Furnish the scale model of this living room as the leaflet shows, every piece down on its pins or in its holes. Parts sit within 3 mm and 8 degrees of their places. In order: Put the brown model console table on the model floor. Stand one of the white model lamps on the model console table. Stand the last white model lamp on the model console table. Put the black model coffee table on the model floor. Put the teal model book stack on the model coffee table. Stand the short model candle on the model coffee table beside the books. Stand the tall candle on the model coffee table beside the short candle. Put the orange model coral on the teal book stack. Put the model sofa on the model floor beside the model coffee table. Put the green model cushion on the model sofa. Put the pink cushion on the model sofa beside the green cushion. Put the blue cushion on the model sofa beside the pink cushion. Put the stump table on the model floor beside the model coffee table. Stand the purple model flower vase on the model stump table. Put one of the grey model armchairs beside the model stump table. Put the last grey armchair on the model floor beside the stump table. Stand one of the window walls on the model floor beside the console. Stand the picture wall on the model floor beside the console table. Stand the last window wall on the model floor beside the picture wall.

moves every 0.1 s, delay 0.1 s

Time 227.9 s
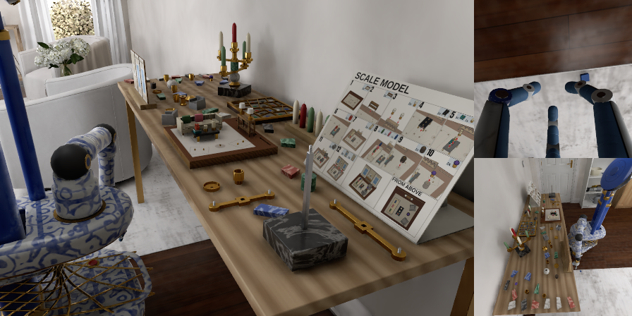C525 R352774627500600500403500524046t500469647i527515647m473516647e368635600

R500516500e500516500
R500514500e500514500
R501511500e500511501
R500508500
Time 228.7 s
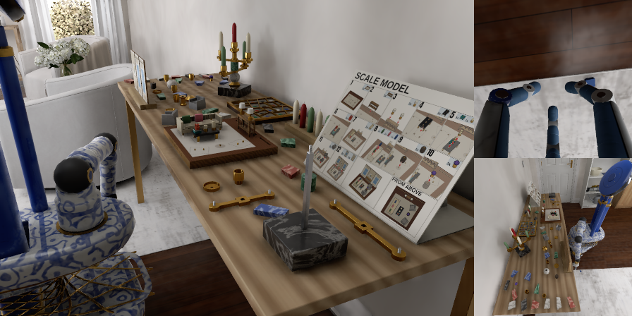C525 R352782627500600500403500524046t500469647i527515647m473516647e368644601

hold
R499500500500502500500
R497501500500505500500
R495502500500508500500
R494503499500512500500
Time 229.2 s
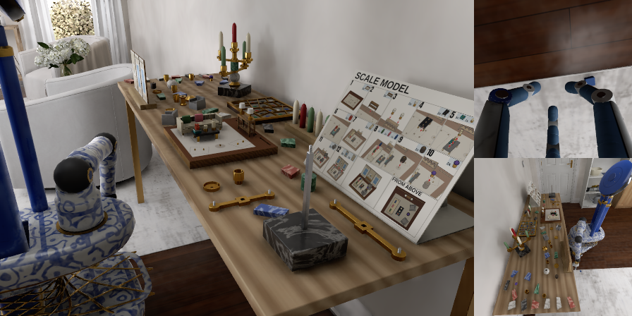C525 R352783627500600500404500528046t500469647i527515647m473516647e367644600

R492503499500516500500
R490503500500518500500
R490503501500518500500
R491503500500518500500
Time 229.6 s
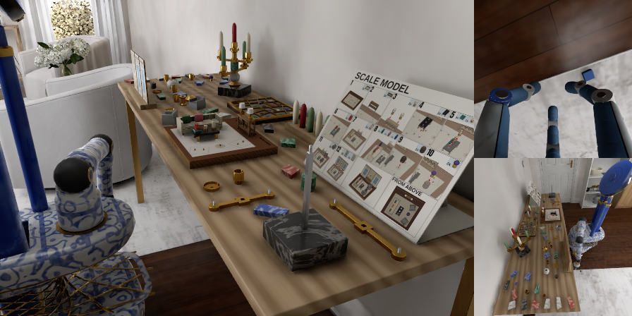C525 R348784627500600500413500549046t500469647i527515647m473516647e363646600

R490504499500518500500
R490504500501518500500
R490503500501518500500
R490503500500518500500
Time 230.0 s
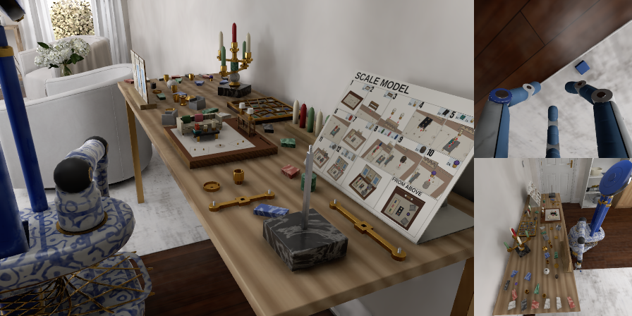C525 R344786627500600500430500571046t500469647i527515647m473516647e358648599

R490504500500518500500
R491503500500518500500
R491503499500518500500
R490504500500518500500
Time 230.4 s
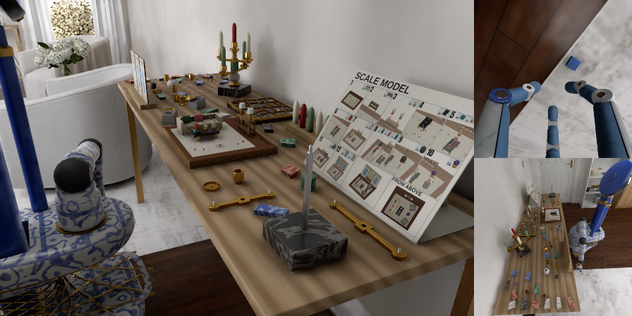C525 R339787627500600500453500588046t500469647i527515647m473516647e353650598

R490504500500518500500
R491503500500518500500
R490503499500517500500
R490504499501518500500
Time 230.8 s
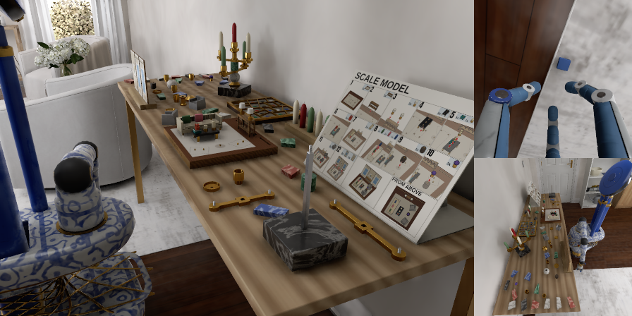C525 R335789627500600500479500598046t500469647i527515647m473516647e349652596

R490503500501518500500
R490503500500518500500
R490503500500518500500
R491503500500518500500
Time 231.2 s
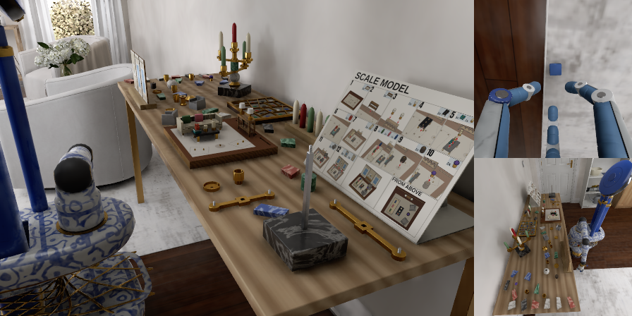C525 R331790627500600500507500600046t500469647i527515647m473516647e344654594

R490504499500518500500
R490504500500518500500
R490503500501518501500
R491503500501518500500
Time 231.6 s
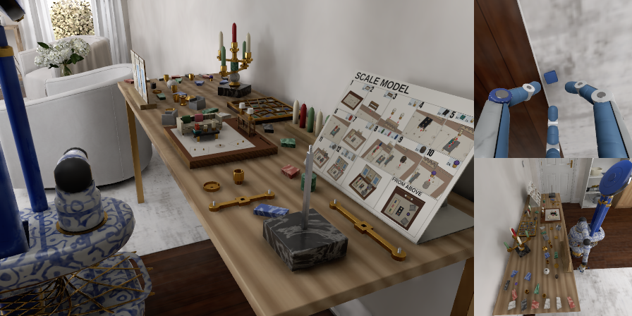C525 R326792627500600500535500594046t500469647i527515647m473516647e339657592

R491503500500518500500
R490503500500518500500
R491503500500515500500
R493503500500513500500
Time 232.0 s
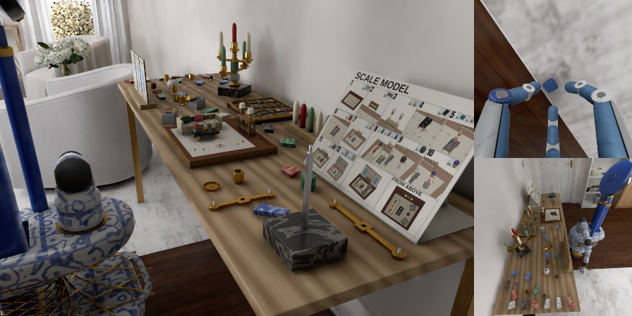C525 R322793627500600500560500580046t500469647i527515647m473516647e336660589

R495502500500510500500
R497501500500506500500
hold
hold
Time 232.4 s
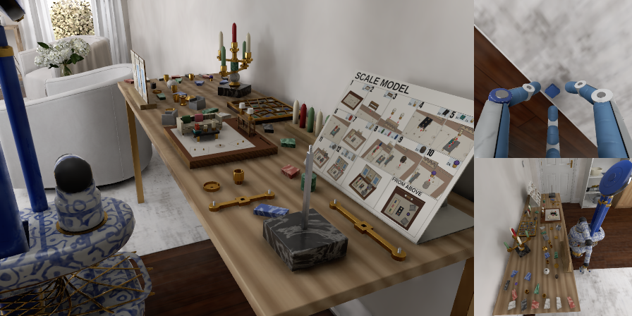C525 R319794627500600500572500570046t500469647i527515647m473516647e334662588

hold
R500500500501503500500
R501500500501505500500
R502501500500508500500
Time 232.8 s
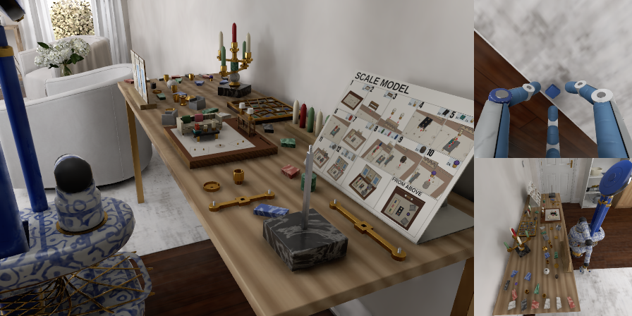C525 R319795627500600501574499567046t500469647i527515647m473516647e333662588

R503501500500512500500
R504502500500516500500
R505502500500518500500
R505502500500518500500
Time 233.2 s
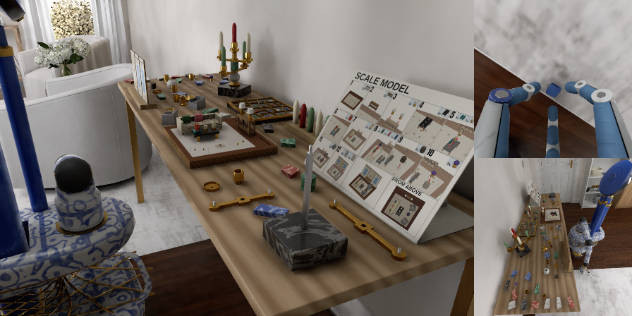C525 R321795627500600501586500551046t500469647i527515647m473516647e333662587

R504502500500519500500
R505502501500519500500
R505502501501518500500
R505502500501518500500
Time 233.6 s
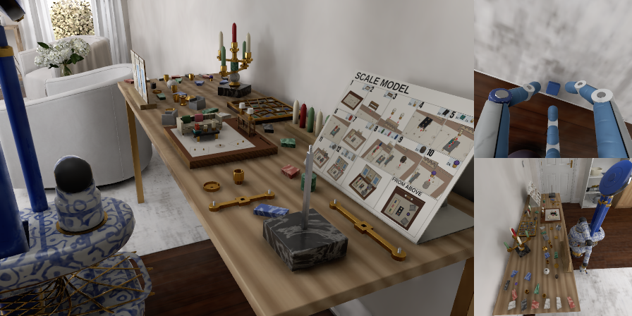C525 R323796627500600501597500524046t500469647i527515647m473516647e333663587

R505502500500518500500
R505502500500518500500
R504502500500519500500
R505503500500519500500
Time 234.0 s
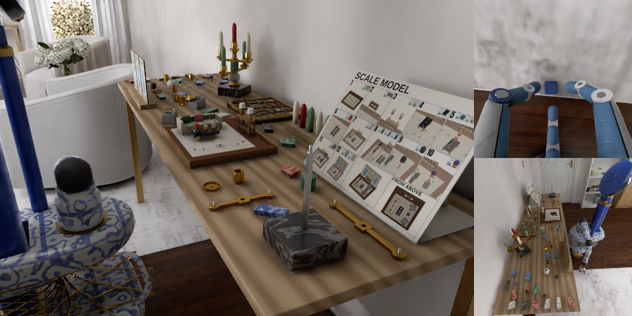C525 R325797627500600501600500495046t500469647i527515647m473516647e333664587

R505503500500518500500
R505502500500518500500
R505502501500518500500
R504502501500517500500
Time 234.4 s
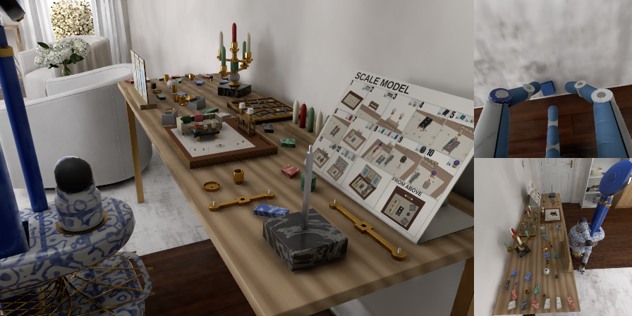C525 R328799627500600501594500467046t500469647i527515647m473516647e333666586

R503501500500514500500
R502501499500510500500
R502501500500506500500
R501500500
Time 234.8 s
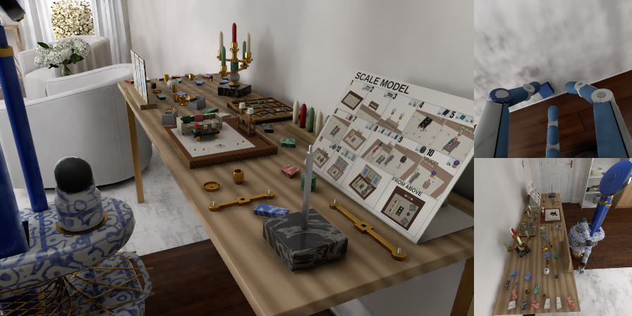C525 R329799627500600501586500450046t500469647i527515647m473516647e333667586

hold
hold
hold
R500503500
R500506500500499500500
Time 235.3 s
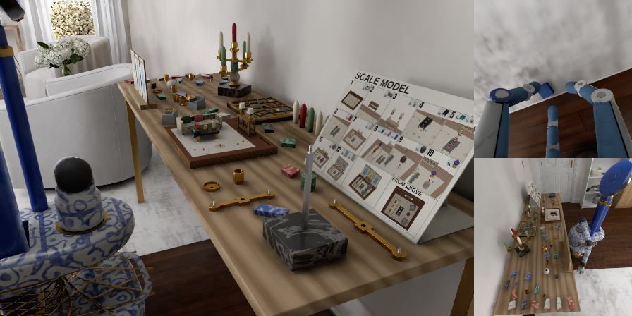C525 R329800627500600501586500449046t500469647i527515647m473516647e333667586

R500508500
R499509501501499500500
R499510500
R500508500
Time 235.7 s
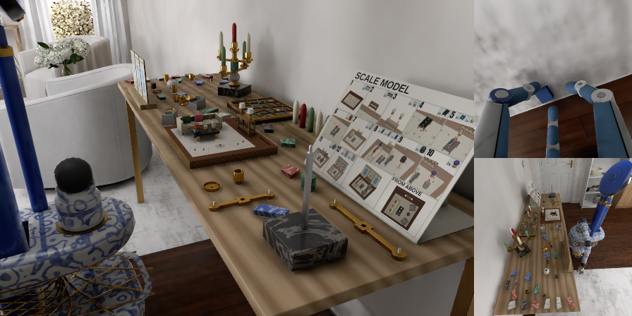C525 R329804627500600501587500450046t500469647i527515647m473516647e334671584

R500506499
R500504500500500500500
hold
R500501501
